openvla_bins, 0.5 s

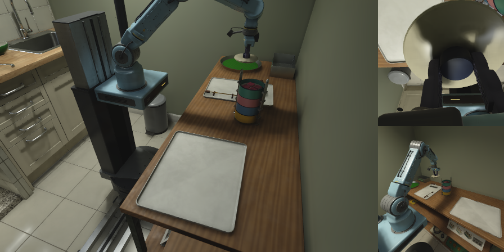R 285 -361 1079, 0 79 62, -16 61 -78, 33. Camera 659, 0 -79 -61

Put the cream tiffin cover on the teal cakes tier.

131 169 49 129 88 97 0
